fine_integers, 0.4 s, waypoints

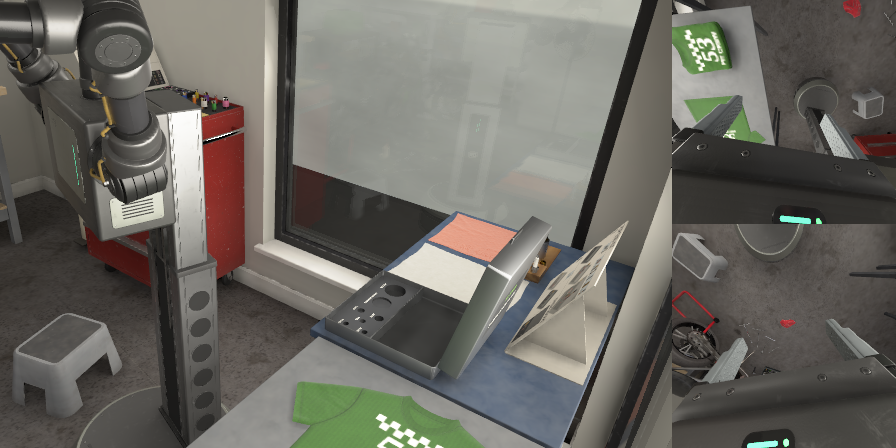R 459 17 464, 0 0 -100, 0 100 0, 110. L 404 504 535, 0 0 -100, 0 -100 0, 110. Base. Camera 427 1318 916, -57 -68 -45, -79 61 7
45870,1674,46393,2,-31393,8,11000,40373,50404,53533,31411,-31,-14,11000,0,0,0

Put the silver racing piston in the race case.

45678,1588,46419,1,-31414,5,11000,40159,50390,53517,31411,-32,21,11000,-11824,-1,2
